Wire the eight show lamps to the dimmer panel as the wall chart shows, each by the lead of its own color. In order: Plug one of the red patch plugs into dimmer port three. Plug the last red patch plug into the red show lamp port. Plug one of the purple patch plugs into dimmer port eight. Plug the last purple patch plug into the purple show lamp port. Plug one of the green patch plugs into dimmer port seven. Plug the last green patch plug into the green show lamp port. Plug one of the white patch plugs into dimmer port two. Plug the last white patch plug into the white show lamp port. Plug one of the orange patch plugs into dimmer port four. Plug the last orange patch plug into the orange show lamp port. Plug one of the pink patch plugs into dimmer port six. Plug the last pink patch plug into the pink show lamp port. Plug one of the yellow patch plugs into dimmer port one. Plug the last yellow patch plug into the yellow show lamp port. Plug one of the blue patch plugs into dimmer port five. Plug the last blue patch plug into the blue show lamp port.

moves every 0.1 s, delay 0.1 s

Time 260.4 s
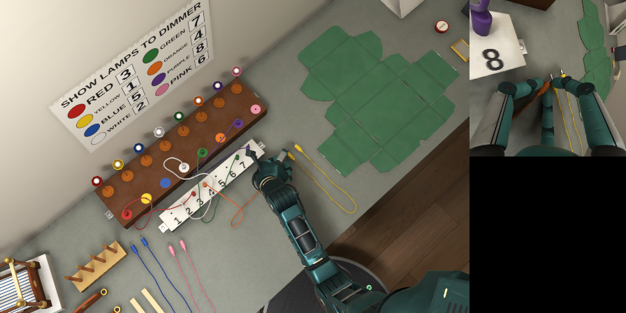C573 R533853357536565567592462487020t500482652i515509653m484509652e561815259

R500502499
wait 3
Rt500502501i497498500m502499501
Rt500504501i495497500m504498501
Rt500504500m504498500
Rt500505500i495497500m505497500
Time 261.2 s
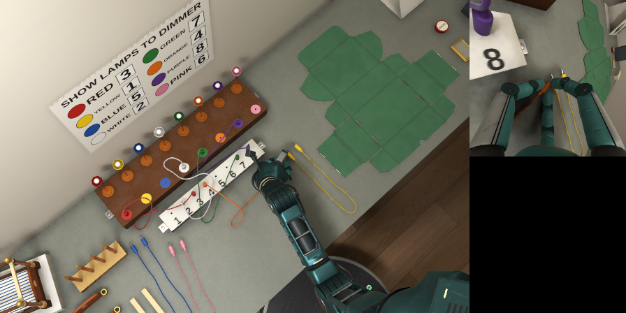C573 R533853357536565567592462487014t500485653i512507653m486508653e561815259

Rt500502499i498499499m503498499
Rt500504498i495497497m506496497
Rt500506496i493496495m509495494
R500501500t500506497i495497496m508496495
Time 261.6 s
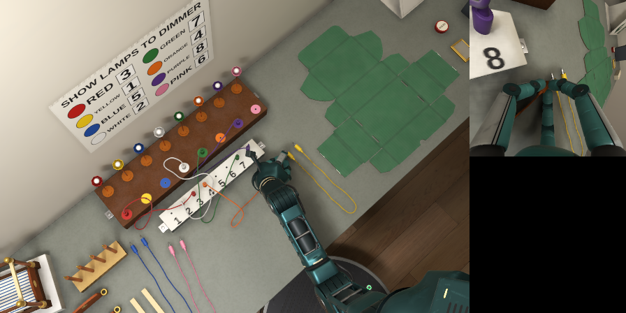C573 R533853357536565567592462487007t500487652i508504651m488507653e561815259

Rt500503499i500500499m504497498
R500498500t500502499i503502501m503498498
R500494500
R500489501
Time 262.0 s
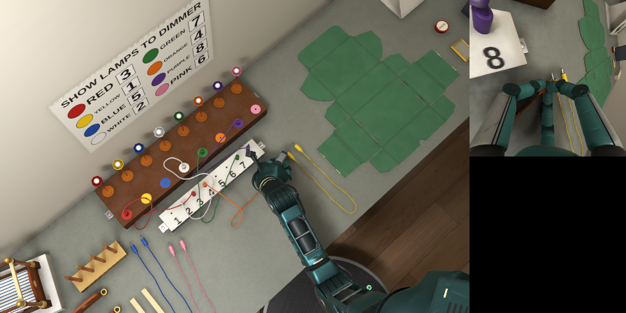C573 R533853357536565567592462487007t500487652i506504649m488507652e561815259

R500482501501500500500
R498468500503499501500
R494454499506497502500
R487448499505491501500
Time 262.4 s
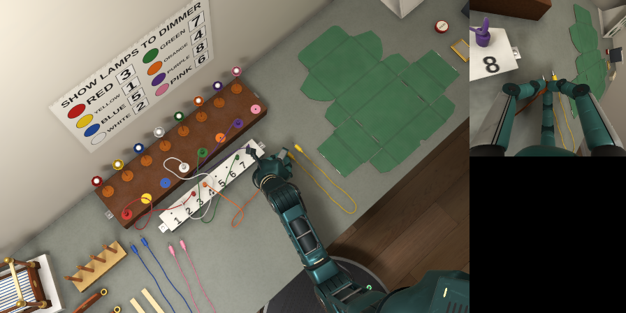C573 R533843357535563569592463487007t500487652i507504650m487507652e561815259

R480450500503485499500t500503499i499500501m504497498
R472458502502478496500t500504499i499499500m505497498
R468467502501473494500t500504498i498499499m506496497
R469479498500469494500t500505498i497498499m507496497
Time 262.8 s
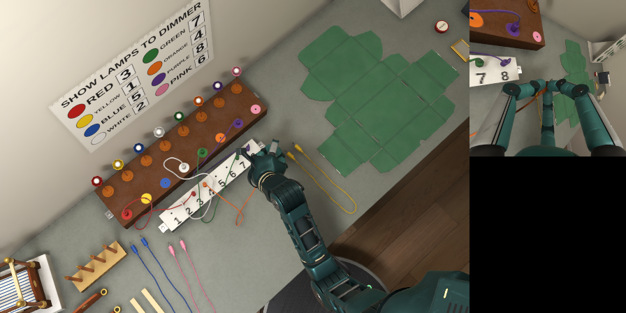C573 R523824357518559579592461508007t500487652i507504650m487507652e559814262

R473488495500468495500t500505497i497498498m508495496
R479497490500468496500
R483504487500468498500t500506497
R486514483500468500500
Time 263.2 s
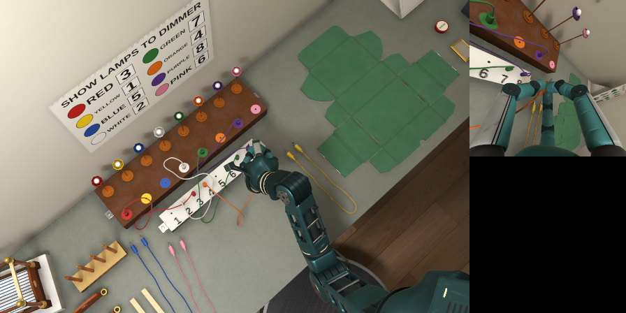C573 R512819354486559580576455547004t500487652i504502648m488507652e558813267

R488524482500468501500
R490537483498473501500t500504498i500500501m506496496
R492545487495479501500t500505498i499500500m507496496
R494544492494487500500i500500501m506496497
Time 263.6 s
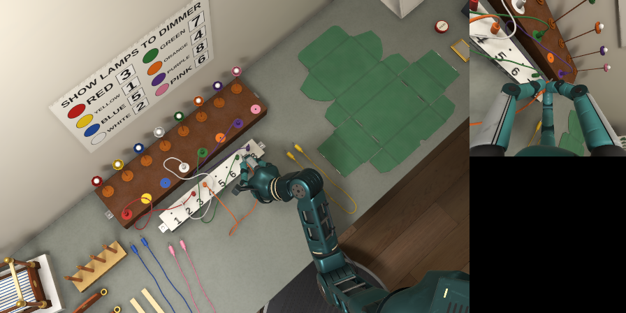C573 R506831347454560566551457574004t500487652i504502649m488507652e562814265

R497536497494494499500t500504498i501501500m505497497
R498524499t500505498i501500500m506496497
R500515500t500503499i502501501m504497498
R500510499t500502499i502501501m504498498
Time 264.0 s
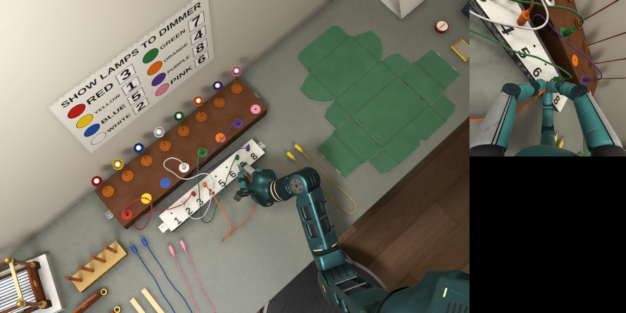C573 R504844345449564558544462581005t500488652i505503649m488507652e563814265

R500508500i502501501
R500506500
R500505500499500500500
Rt500503499i499499499
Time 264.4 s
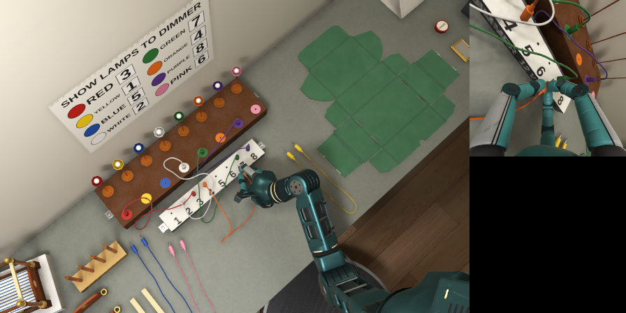C573 R505847345449563558544461581007t500487652i507504650m488507652e563814264

Ri498499499m505497498
Rt500504498i496498498m506496497
Rm507496497
Rm505497497
R500505499t500501500i499499500m502499500
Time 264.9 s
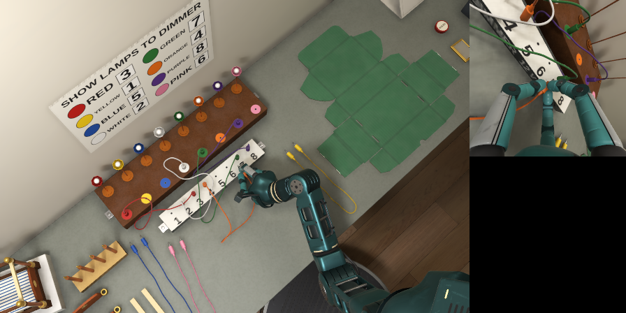C573 R504847345449563558544462581007t500488652i507504650m488507652e563814265

R501506499t500499500i501500500m499500500
R502507498t500498500i501501500m499501500
R502509498t500498500i502501500m498501500
R501509498t500498500
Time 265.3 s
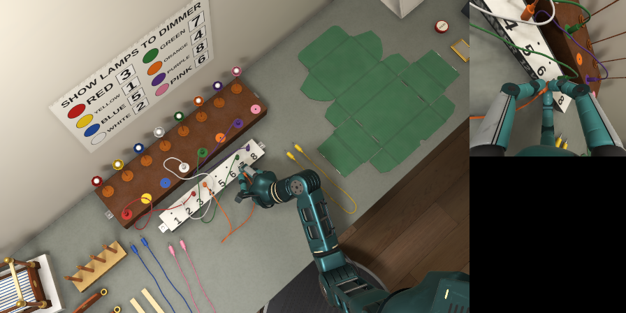C573 R505847345449563558544462581010t500486652i509505651m486508652e563814264

R501508498
Ri496498498
R500507499t500502500i500500501m502499500
Rt500504500i501500500m504498500
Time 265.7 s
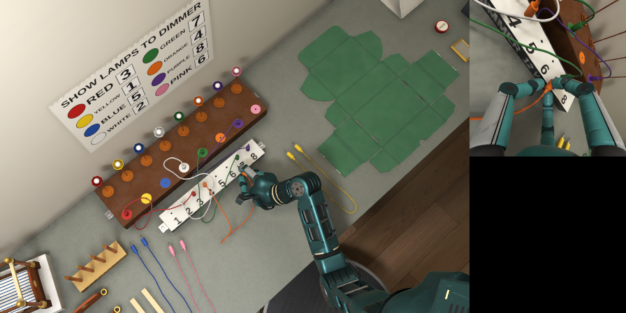C573 R505848344449563558545462581016t500484652i514508652m485508652e564815263

R500506500
Rt500504501m504498500
Rt500504501i499500500m504497500
Rt500504500m504498500
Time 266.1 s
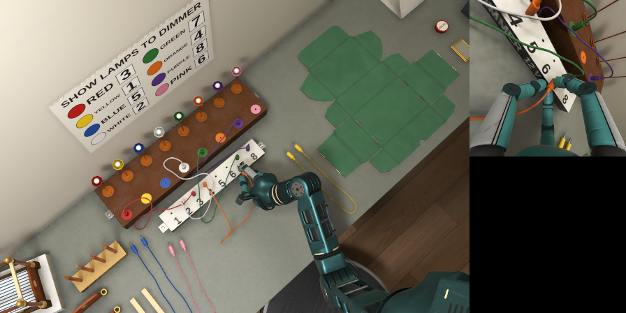C573 R505849344449563558545462581013t500488652i518510653m489506652e564815263

Rt500506500i499500500m505497500
Rt500501499m501499499
Rt500504498i493496498m505497497
Rt500507496i488493495m509495494
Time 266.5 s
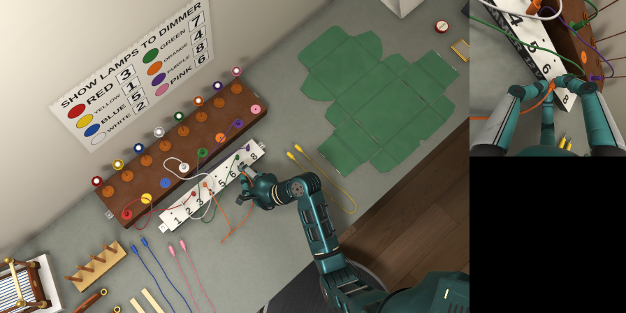C573 R505849344449563558544462581009t500492653i519511653m492505653e564815263

Rt500509495i485491493m512494493
Ri486492493m511494493
Rm510495494
Rm510495494
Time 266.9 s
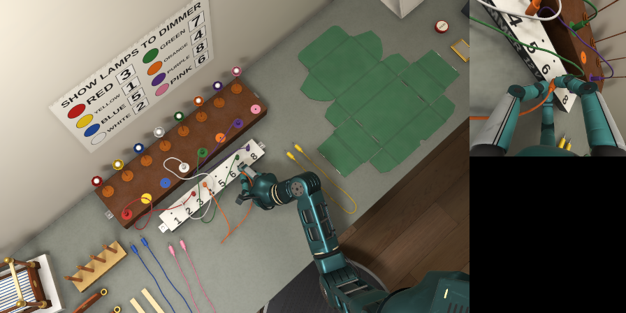C573 R505849344449563558544462581006t500494652i518511652m494504652e564815263

Rm510495494
Rt500510494i482489491m514493491
R500499500t500520487i471483481m525485479
R500495499t500528479i461477468m534480466
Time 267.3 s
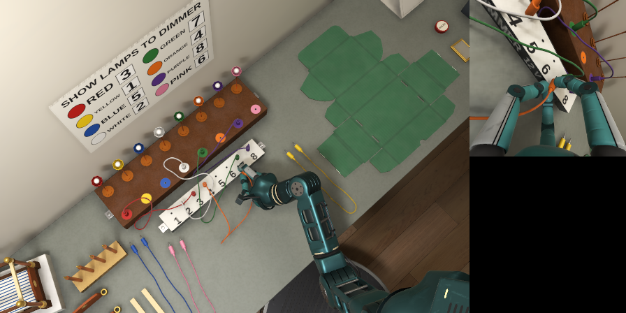C573 R505849344449563558544462581006t500494651i518510652m494504651e564815263

R500491499t500528478m534480465
R500488500t500526481i465480472m532481469
R500484501t500521486i471483479m527485477
R500480501500501500500t500520487i472484481m526485479
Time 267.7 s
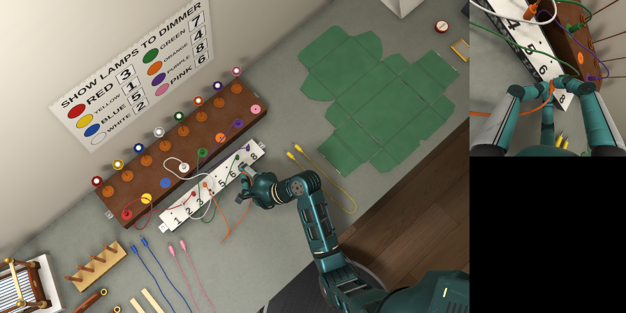C573 R505846344449564558544462581004t500495651i516509652m494503651e563815264

R497472504497506500500
R494466508492513499500
R491470511488519499500
R491479512486524499500
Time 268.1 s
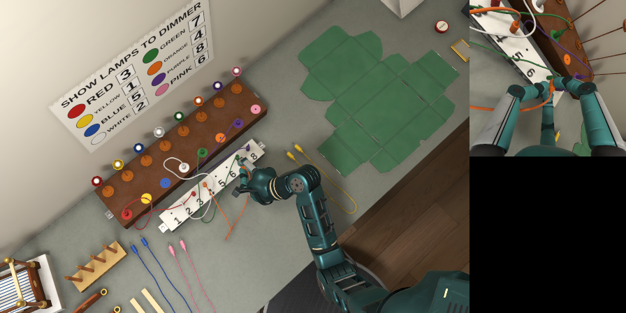C573 R504835346455567559551466579004t500495651i516509652m494503651e561813268

R490486512484527500500
R490489513483529501500
R491491513483529502500t500521485i470483478m527484476
R491492513483529503500
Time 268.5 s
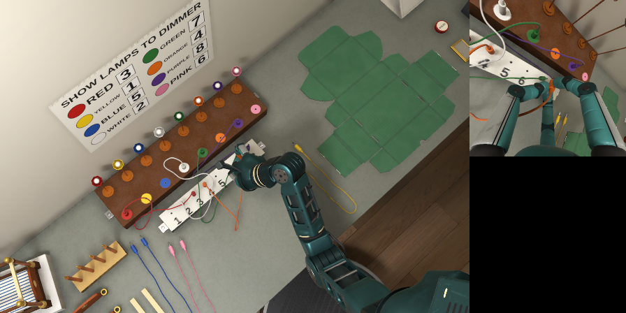C573 R501829351476580555577481561004t500495651i516509652m494503651e554809277

R491494513483530504500t500520487i472484481m526485479
R491495514483530505500t500521486i470483479m527484477
R491496514483529506500t500524483i467481474m530482472
R491497514483529506500t500527480i464479470m533481468
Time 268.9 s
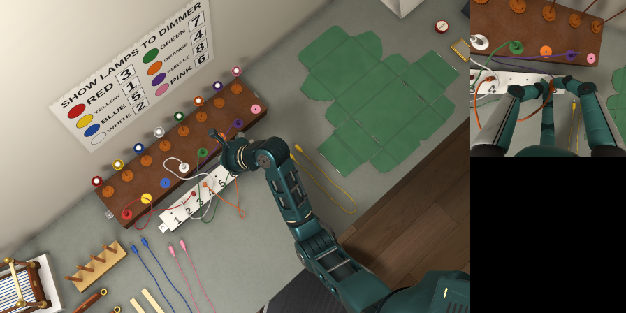C573 R498826356493591540597496526004t500495651i516509652m494503651e547802285

R492499514483529507500t500528479i463479468m534480466
R491499514483529508500
R492501515483529509500
R491502515484529510500
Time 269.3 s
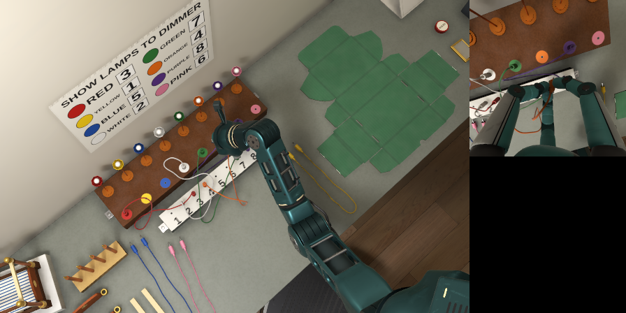C573 R494826361496598518598507484004t500495651i516509652m494503651e543795294

R491505516484528511500
R490508517485527511500
R491512516488522510500
R491514513492516508500
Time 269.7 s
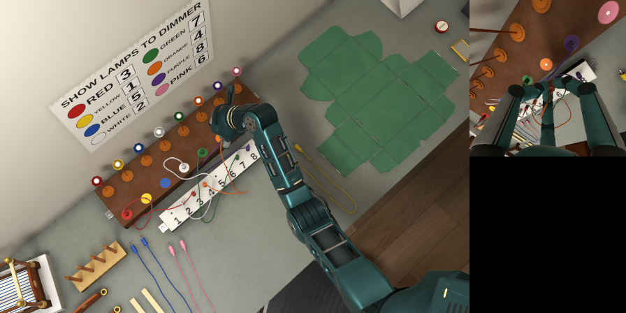C573 R490828367485599498582512445004t500495651i516509652m494503651e542787301

R493512509496509505500
R496509505
R499505502500501500500t500526481i465480472m532481469
R500502500t500521486i471483479m527485477
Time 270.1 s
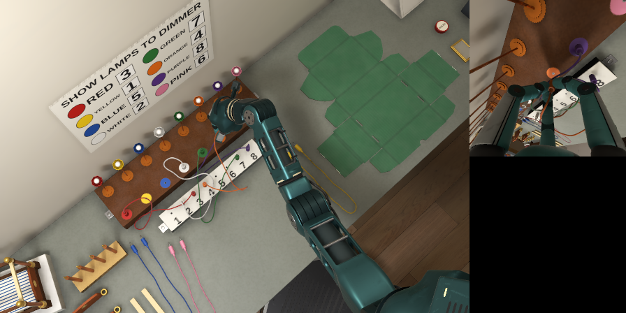C573 R487833371476597493572512432004t500495651i516509652m494503651e541784304

Rt500520487i472484481m526485479
hold
Ri472484480
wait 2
R497503501501500497500
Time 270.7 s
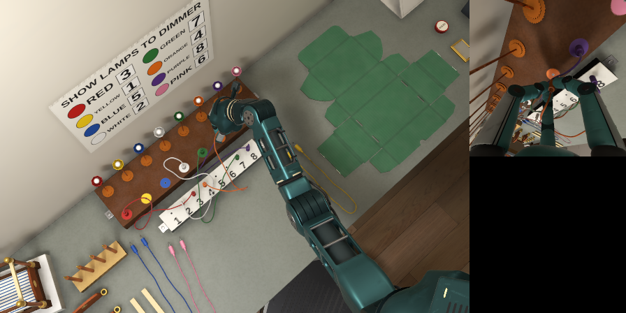C573 R487833371477597493572512431004t500495651i516509652m494503651e541784304

R494506503503500494500
R494506502502500495500
R497505499
R503504493
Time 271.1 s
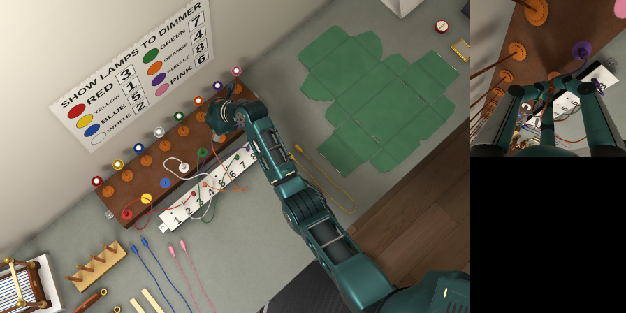C573 R485835372482598495572510432004t500495651i516509652m494503651e539782304

R506502486
R508500481
R507500480
R505499487t500523484i469482476m529483474
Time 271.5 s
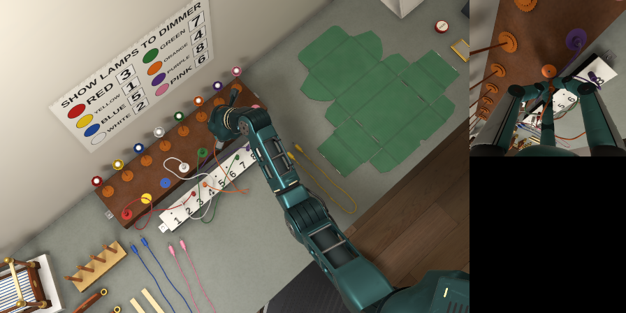C573 R488836366482598495572510431004t500495651i516509652m494503651e541788300

R502498496i469482477m528484475
R498495505t500520487i472484480m526485479
R495493512
R493493517
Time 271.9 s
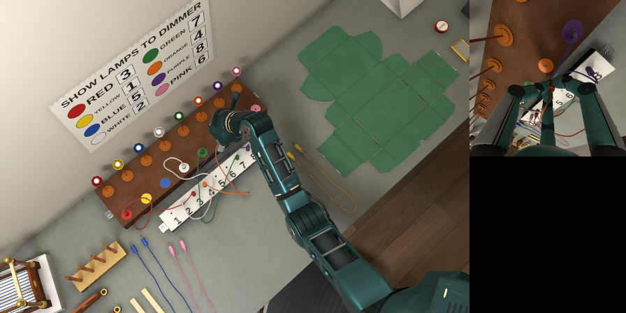C573 R488835365482598495572510431004t500495651i516509652m494503651e542790298

R493496518
R496498511
R498499504
hold
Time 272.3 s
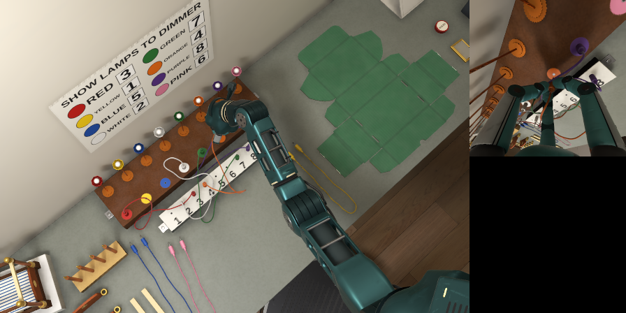C573 R486833371482598495572509432004t500495651i516509652m494503651e539783303

R500499500501500500500
hold
hold
hold
R500504501
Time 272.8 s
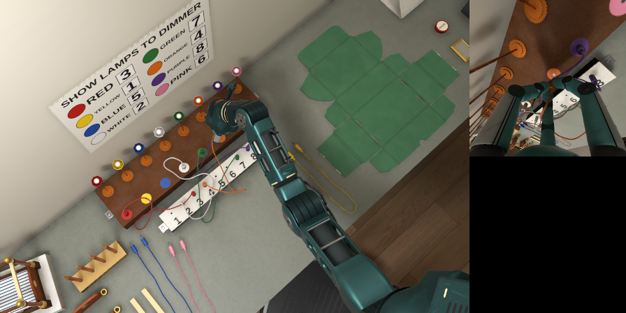C573 R486833371482598496572510432004t500495651i516509652m494503651e539783303

R501508502
R501508501
R500505500
R499503499
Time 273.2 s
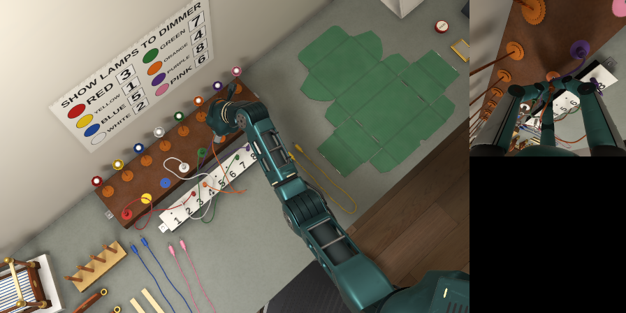C573 R486836372482598496572510432004t500495651i516509652m494503651e539783303

R499503498
R499503498
R500503498
R500503499
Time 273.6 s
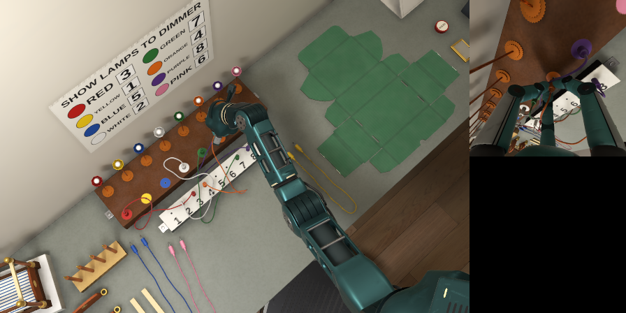C573 R485837371482598496572510432004t500495651i516509652m494503651e539783303

R500503500
R500503500
R500504500t500523484i469482476m529483474
Rt500526481i466480472m532482470
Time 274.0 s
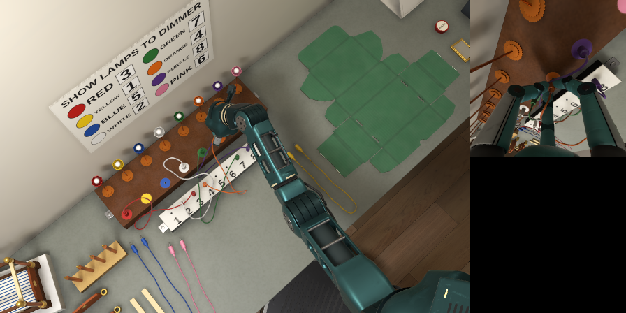C573 R485837371482598496572510432004t500495651i516509652m494503651e539783303

Rt500528479i463479468m534480466
hold
hold
R500505500
R500508500
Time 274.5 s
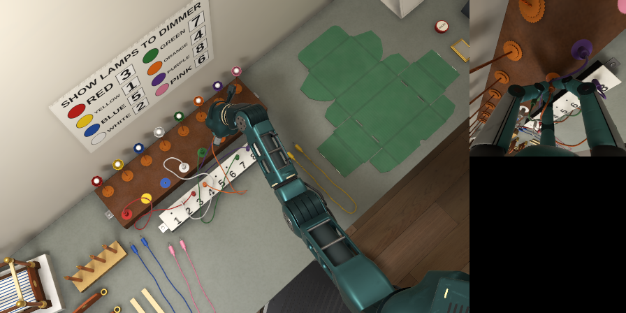C573 R485838371482598496572510432003t500495651i516509652m494503651e539783303

R500510500
R500511500
R500513499
R500515499
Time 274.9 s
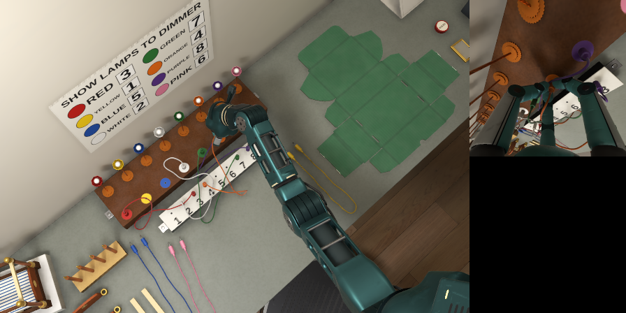C573 R485839371482598496572510432003t500495650i516509651m494503651e539783303

R500515499
hold
R500506499
R500502499
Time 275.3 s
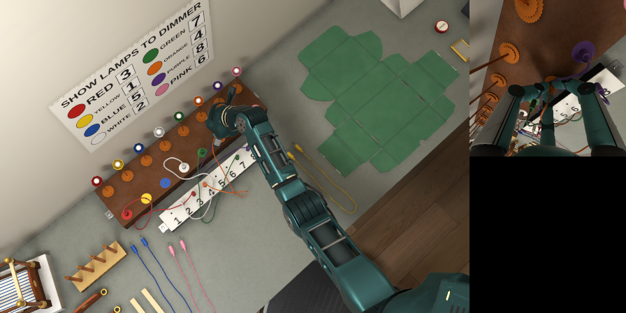C573 R486840371482598496572511432003t500495650i515509651m494503651e539783303

R500499500
R500497499
hold
Rt500523483i469482476m530483473
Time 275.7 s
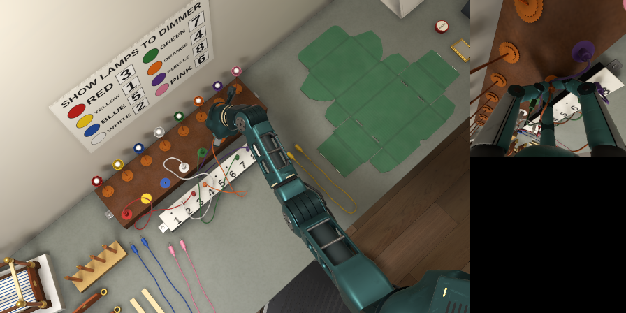C573 R486840371483598495572510432003t500495650i516509651m494503651e539783303

R500497500t500523485i469482478m529483475
Rt500525482i466481473m532482470
Rt500526480i465480471m533481468
Rt500518487i472484480m525486479
Rt500501497i487492493m506496494
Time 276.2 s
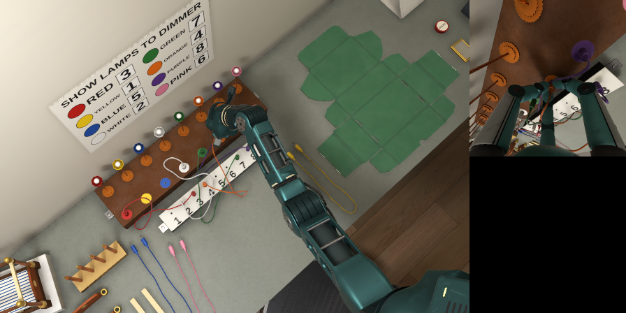C573 R486840371483598495572510432004t500495651i516509652m494503651e539783303

Rt500489502i498499500m492505501
Rt500488502i500500501m490506502
Rm490506502
hold
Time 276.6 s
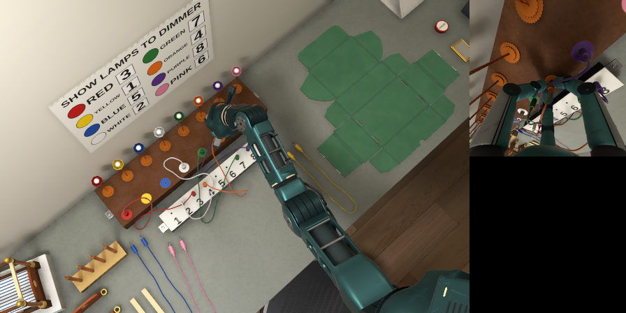C573 R486839371482598496572510432014t500486652i517510653m489507651e539783303

Ri498499499m498501500
hold
R500498499m501499500
R500494499i498499499
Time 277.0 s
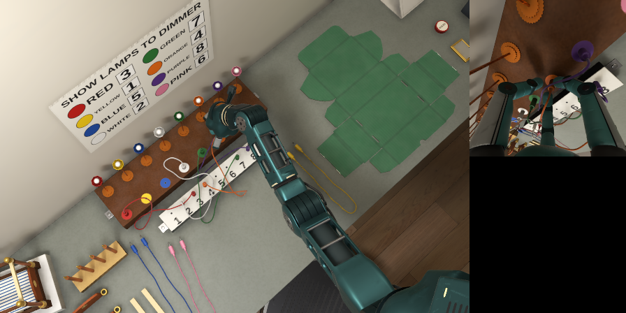C573 R486839371482598496572510432022t500482652i517510653m483510652e539783303

R501488500i497499499
R501483500
R501487500
R501495500i500500499
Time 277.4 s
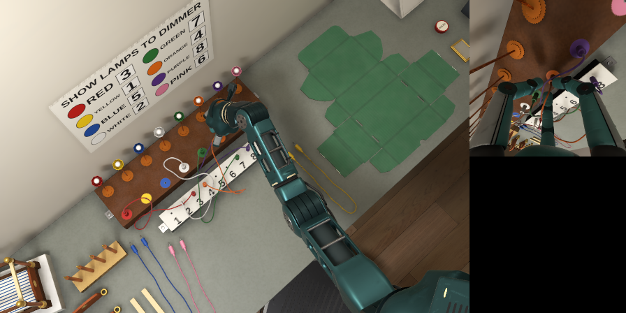C573 R486834371482598496572510432019t500482652i515509652m484509652e539783303

Ri501500500
hold
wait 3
R499488497501500500500
R498475492502499501500
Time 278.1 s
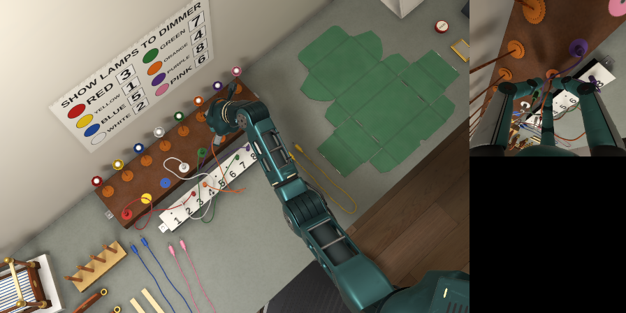C573 R486834371482598496572510432020t500482652i515509652m484509653e539783303

R493466478505496500500
R489466463508492498500
R484473450512485494500
R483484445515478490500
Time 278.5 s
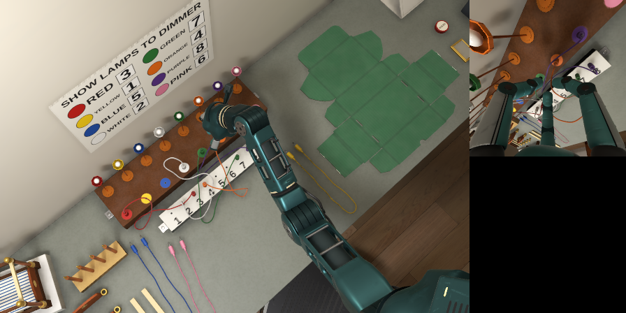C573 R484822363483598502576515436020t500482652i515509652m484509653e539789297

R482494444517473488500
R484499446518471488500
R486504447518470488500
R487507449518471489500
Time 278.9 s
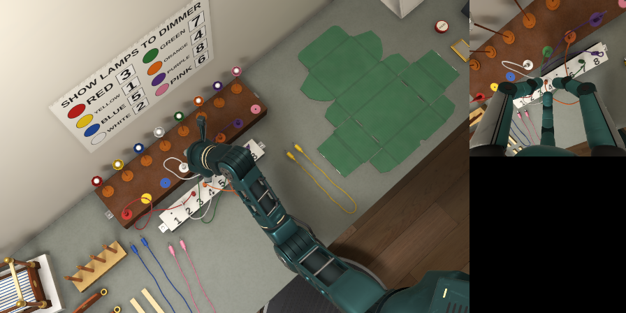C573 R477817342493597522594514470020t500482652i515509652m484509653e535799282

R488510449518471490500
R489511449519471490500
R490514448519471491500
R492516448519472492500
